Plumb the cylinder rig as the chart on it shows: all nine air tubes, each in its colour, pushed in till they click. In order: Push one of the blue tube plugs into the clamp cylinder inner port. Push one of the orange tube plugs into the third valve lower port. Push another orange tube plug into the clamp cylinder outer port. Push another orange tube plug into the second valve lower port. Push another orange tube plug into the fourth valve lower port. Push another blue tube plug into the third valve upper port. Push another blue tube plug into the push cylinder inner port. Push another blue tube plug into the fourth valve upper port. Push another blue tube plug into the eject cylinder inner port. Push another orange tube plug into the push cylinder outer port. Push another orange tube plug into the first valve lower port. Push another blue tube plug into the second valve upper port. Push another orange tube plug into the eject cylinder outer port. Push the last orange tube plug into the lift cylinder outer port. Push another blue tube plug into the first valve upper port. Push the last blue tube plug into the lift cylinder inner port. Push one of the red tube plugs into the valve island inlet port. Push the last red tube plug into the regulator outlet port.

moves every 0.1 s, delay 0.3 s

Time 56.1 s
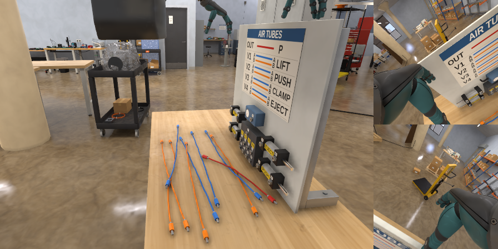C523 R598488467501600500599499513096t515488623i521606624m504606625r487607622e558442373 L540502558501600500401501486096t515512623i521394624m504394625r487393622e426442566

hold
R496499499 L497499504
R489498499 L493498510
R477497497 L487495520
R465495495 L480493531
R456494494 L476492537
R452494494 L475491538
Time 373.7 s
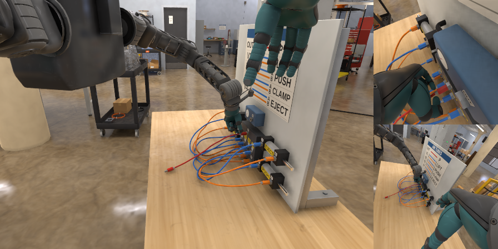C523 R532516342486598510559500580096t515488623i521606624m504606625r487607622e442487292 L560610486529588462509458410008t517470606i518436608m506457571r490459561e497525546

L461503490504470502500
L459507488505466502500r500500501
L458509488504464503500
L459509489504464504500
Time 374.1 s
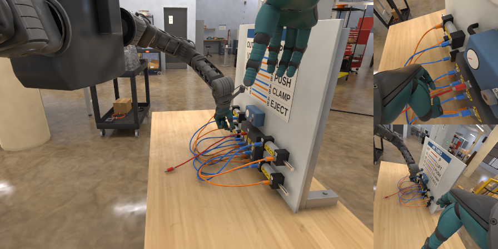C523 R532516342486598510559500580096t515488623i521606624m504606625r487607622e442487292 L548606483537589473533461414008t517470607i518435608m506457574r490459565e497525547

L461509489504464504500
L467509490503463505500
L475509491502463505500
L484509492502464505500
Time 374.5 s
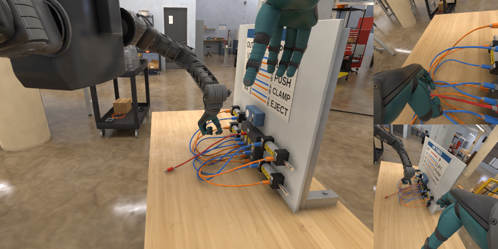C523 R532516342486598510559500580096t515488623i521606624m504606625r487607622e442487292 L530610479541591500574467441008t517470607i518435608m506457574r490459566e499532541

L489509493502464505500
L491509494501463505500
L492509494500463505500
L492509494499464505500
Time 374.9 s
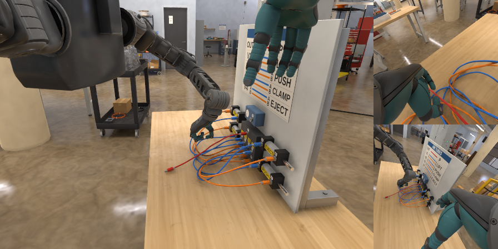C523 R532516342486598510559500580096t515488623i521606624m504606625r487607622e442487292 L520614476528593522596474487008t517470607i518435608m506457574r490459566e498539537

L492509495498464504500
L492509496498464504500
L490508496497464504500
L487508495497464504500
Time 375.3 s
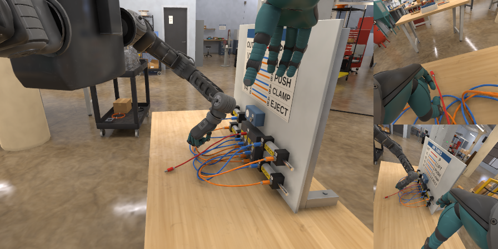C523 R532516342486599510559500580096t515488623i521606624m504606625r487607622e442487292 L515618474506595532590481540008t517470607i518435608m506457574r490459566e495542538

L483509495496464503500
L480509495496464502500
L477509495496464502500
L476509495495464501500
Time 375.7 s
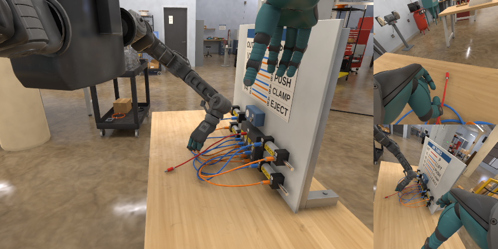C523 R532516342486598510559500580096t515488623i521606624m504606625r487607622e442487292 L509622471484595526556487582008t517470607i518435608m506457574r490459566e488542544

L475509495495464501500
L476510495496465500500
L478512495496468499500
L483516496497476499500
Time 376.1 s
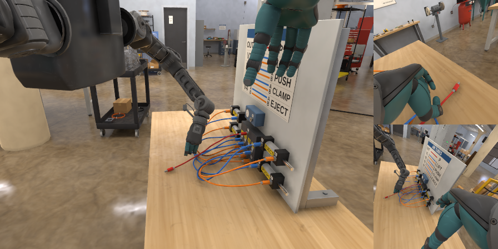C523 R532516342486598510559500580096t515488623i521606624m504606625r487607622e442487292 L499626468473596508506494600008t517470607i518435608m506457574r490459566e477537554

L488519498498485499500e493504500
L494517498498493499500
L499513499
L500508501500500500500
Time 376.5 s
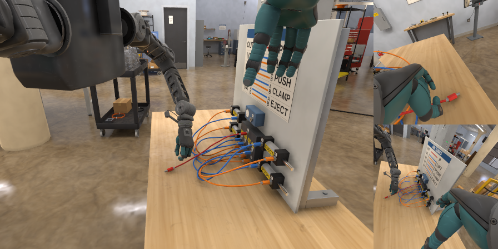C523 R531516342486598510559500580096t515488623i521606624m504606625r487607622e442487292 L491632466473596492465498593008t517470607i518435608m506457574r490459566e469532560

hold
hold
hold
L496503498
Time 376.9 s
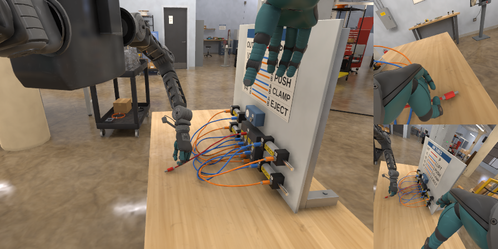C523 R532516342486598510559500580096t515488623i521606624m504606625r487607622e442486292 L490637466474596489461500592008t517470607i518435608m506457574r490459566e468535559

L492507497501499500500
L488511495501498500500
L487513495500498500500e485514496
L491513497e485514496
L495513499e490511496
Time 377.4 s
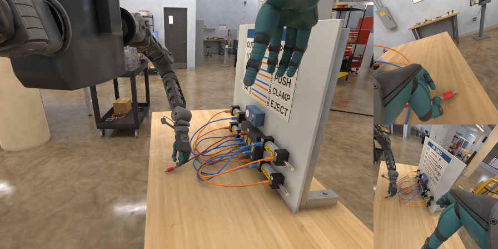C523 R532516342486598510559500580096t515488623i521606624m504606625r487607622e442486292 L488638465474596490461499592008t517470607i518435608m506457574r490459566e467536558

L500510500e494508496
L501506500e495506497
L500503501e497503499
Le499501500
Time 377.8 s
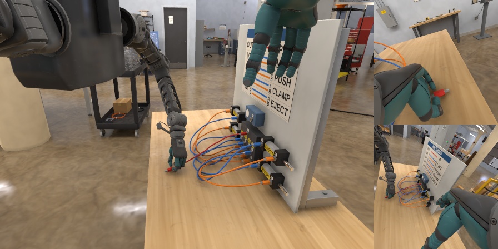C523 R531516342486598510559500580096t515488623i521606624m504606625r487607622e442487292 L484644464474596489459499591008t517470607i518435608m506457574r490459566e462542556

L500500500
hold
hold
Lt501495500i500505500
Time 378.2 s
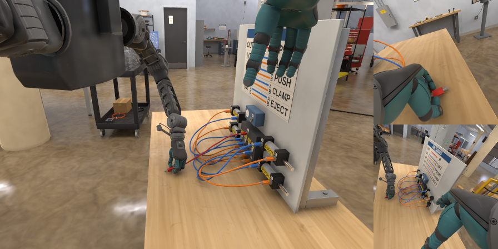C523 R531516342486598510559500580096t515488623i521606624m504606625r487607622e442487292 L484646464474596489459499591008t517470607i518435608m506457574r490459566e461543556

hold
Li500505500
Lt500501500
Lt501494496i502508496m500500499r500500498
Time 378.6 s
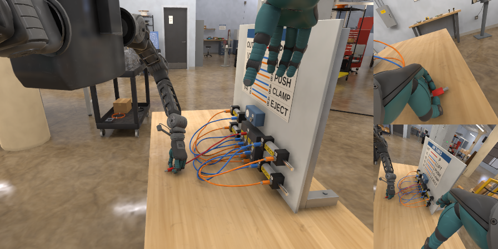C523 R532516342486598510559500580096t515488623i521606624m504606625r487607622e442486292 L484646464475596489459499591007t517469607i518436608m506457574r490459566e461543556

Lt502485491i504516490m500500497r500500497
Lt503478487i505521486r500500497
Lm500500497r500500497
Lm500500497r500500497
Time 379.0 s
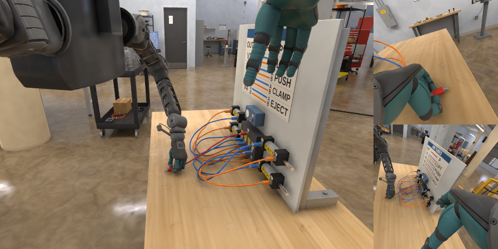C523 R532516342486598510559500580096t515488623i521606624m504606625r487607622e442486292 L484646464475596489459499591002t518466606i518441608m506457573r490459566e461543556

Lm500500497r500500497
Lt502480487m500500497r500500497
R500499500 L500499500
R500495500e500495500 L500495500m500500497r500499497e500494500
